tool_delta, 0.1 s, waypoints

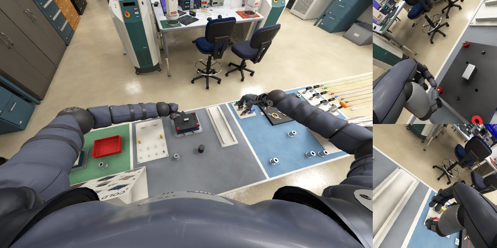R 334 583 459, 0 100 0, -25 0 97, 25, tips 15 27 125, 24 67 126, 6 66 125, -10 40 66, -22 39 60. L -74 662 462, 0 100 0, -27 0 -96, 0, tips 17 -35 107, 19 -54 108, 7 -44 69, -10 -41 61, -22 -40 55. Base. Head 0 59. Camera 735, 0 85 52, 100 0 0

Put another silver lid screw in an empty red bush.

R500500500500500500501t500500500m500500500r500500500l500500500 L500500502500500500500t500498499i500502499m500500501r500501501l500500500 B500500500 E499498
